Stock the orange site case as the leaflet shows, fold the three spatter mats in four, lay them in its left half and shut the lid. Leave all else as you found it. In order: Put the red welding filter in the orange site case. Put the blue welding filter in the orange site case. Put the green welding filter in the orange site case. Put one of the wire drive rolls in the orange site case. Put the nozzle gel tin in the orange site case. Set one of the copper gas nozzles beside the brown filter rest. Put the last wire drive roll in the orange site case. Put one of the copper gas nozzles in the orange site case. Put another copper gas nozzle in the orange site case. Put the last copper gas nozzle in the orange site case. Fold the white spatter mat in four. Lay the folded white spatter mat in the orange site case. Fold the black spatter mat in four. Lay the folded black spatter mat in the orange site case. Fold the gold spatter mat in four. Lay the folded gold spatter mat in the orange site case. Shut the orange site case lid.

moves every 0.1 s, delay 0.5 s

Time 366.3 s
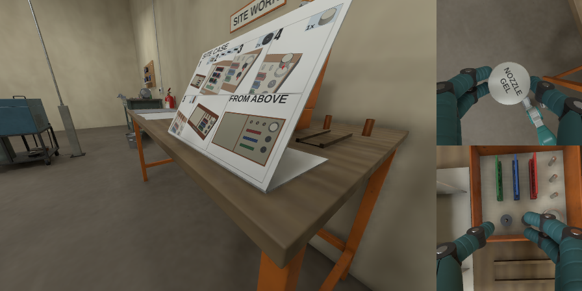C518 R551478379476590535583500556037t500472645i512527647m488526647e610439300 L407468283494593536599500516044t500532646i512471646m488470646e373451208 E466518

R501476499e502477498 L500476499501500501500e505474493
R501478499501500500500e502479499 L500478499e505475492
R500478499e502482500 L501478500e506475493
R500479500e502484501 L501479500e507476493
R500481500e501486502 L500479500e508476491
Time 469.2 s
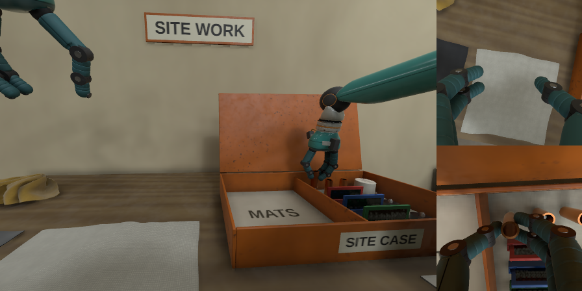C508 R581540363499598518600500507011t500484646i512514647m488511646e611468286 L436485305491591541598500520065t500542646i512460647m488460646e379454245 E488508

R501504500
R500504500
R500504500
R500504500
R500504500
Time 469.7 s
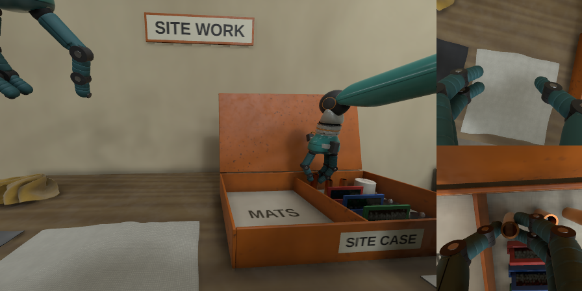C508 R581543363499598518600500507011t500484646i512514647m488511646e611469286 L436485305491591541598500520065t500542645i512460647m488460646e379454245 E488508

R500504500
R500503500
R500503500
R500503500
R500503500
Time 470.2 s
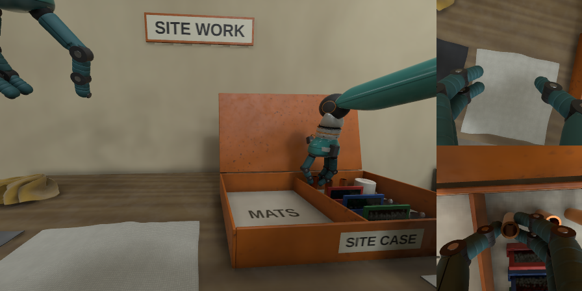C508 R581545363499598518600500507011t500484646i512514647m488511646e611471286 L436485305491591541598500520065t500542645i512460647m488460646e379454245 E488508

R500502500
R500502500
hold
hold
hold
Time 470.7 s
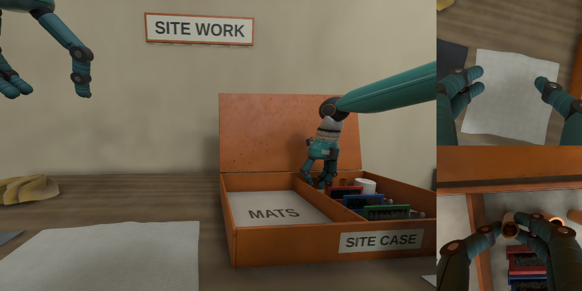C508 R581547363499598518600500507011t500484646i512514647m488511646e611471286 L436485305491591541598500520065t500542645i512460647m488460646e379454245 E488508

R500501500
hold
R500501500
hold
hold
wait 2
